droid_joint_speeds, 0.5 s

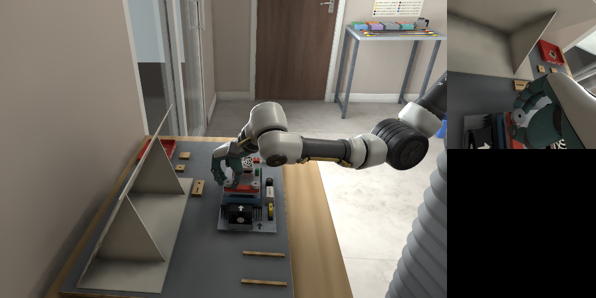R joints 32 -3 71 -30 -80 50, 584 -287 954, -1 1 -100, 64 -77 -1, 22, tips 14 28 124, 24 65 125, 6 65 124, -10 41 57, -22 41 52. Torso joints 453. Base. Camera 728 378 1466, -17 -84 -52, -98 21 -2

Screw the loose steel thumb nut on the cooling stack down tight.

[-0.10, 0.45, 0.34, 1.59, 0.12, -1.96, 0.76, 0.002, 0.000, 0.000, 0.000, 0.002, 0.000, 0.002, 0.002, 0.002, 0.001, -0.003, 0.013, 0.002, -0.005, 0.008, 0.000, 0.000, 0.000, 0.000]
